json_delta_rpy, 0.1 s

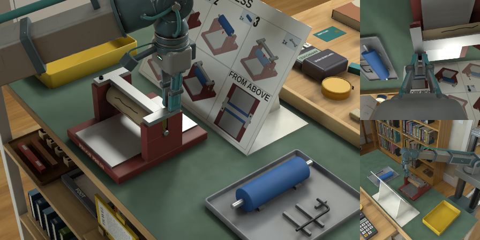R 669 -319 143, 0 0 -100, 10 100 0, 9. Base. Camera 70 -1090 832, 50 62 -60, 78 -62 0

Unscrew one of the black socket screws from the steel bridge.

{"arm": {"rotation": {"roll": 0.0, "pitch": 0.0, "yaw": 12.3}, "grip": 0.00}}
